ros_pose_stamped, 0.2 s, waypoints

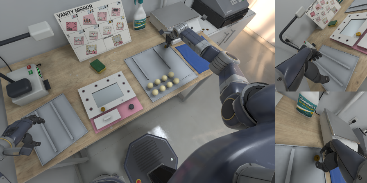R 676 -459 922, 0 0 -100, 88 -48 0, 19, tips 15 23 124, 15 71 125, 7 44 74, -10 40 66, -21 39 59. L 416 421 1043, 0 0 -100, -94 33 0, 74, tips 15 -2 125, 21 -91 126, 4 -91 125, -13 -92 122, -28 -94 108. Base. Camera 153 118 1611, 37 -24 -90, -49 -87 3
right_pose: {position: {x: 0.6765, y: -0.4594, z: 0.9220}, orientation: {x: -0.861, y: -0.509, z: 0.000, w: 0.001}}
right_gripper: {position: 0.0189}
right_thumb: {thumb_x: 0.0146, thumb_y: 0.0232, thumb_z: 0.1243}
right_index: {index_x: 0.0149, index_y: 0.0705, index_z: 0.1253}
right_middle: {middle_x: 0.0065, middle_y: 0.0437, middle_z: 0.0744}
right_ring: {ring_x: -0.0098, ring_y: 0.0403, ring_z: 0.0662}
right_little: {little_x: -0.0213, little_y: 0.0387, little_z: 0.0593}
left_pose: {position: {x: 0.4164, y: 0.4208, z: 1.0430}, orientation: {x: -0.577, y: 0.817, z: -0.002, w: 0.001}}
left_gripper: {position: 0.0744}
left_thumb: {thumb_x: 0.0152, thumb_y: -0.0020, thumb_z: 0.1246}
left_index: {index_x: 0.0212, index_y: -0.0914, index_z: 0.1256}
left_middle: {middle_x: 0.0041, middle_y: -0.0914, middle_z: 0.1253}
left_ring: {ring_x: -0.0128, ring_y: -0.0916, ring_z: 0.1216}
left_little: {little_x: -0.0278, little_y: -0.0937, little_z: 0.1076}
base: {forward: 0.0000, left: 0.0000, turn_left: 0.000}

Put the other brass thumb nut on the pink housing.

right_pose: {position: {x: 0.6772, y: -0.4589, z: 0.9062}, orientation: {x: -0.861, y: -0.509, z: 0.000, w: 0.000}}
right_thumb: {thumb_x: 0.0142, thumb_y: 0.0235, thumb_z: 0.1246}
right_index: {index_x: 0.0147, index_y: 0.0699, index_z: 0.1253}
right_middle: {middle_x: 0.0057, middle_y: 0.0438, middle_z: 0.0741}
right_ring: {ring_x: -0.0099, ring_y: 0.0404, ring_z: 0.0657}
right_little: {little_x: -0.0211, little_y: 0.0386, little_z: 0.0593}
left_pose: {position: {x: 0.4166, y: 0.4206, z: 1.0431}, orientation: {x: -0.577, y: 0.817, z: -0.002, w: 0.001}}
left_gripper: {position: 0.0747}
left_thumb: {thumb_x: 0.0151, thumb_y: -0.0026, thumb_z: 0.1245}
left_index: {index_x: 0.0211, index_y: -0.0907, index_z: 0.1255}
left_middle: {middle_x: 0.0042, middle_y: -0.0908, middle_z: 0.1252}
left_little: {little_x: -0.0278, little_y: -0.0938, little_z: 0.1077}
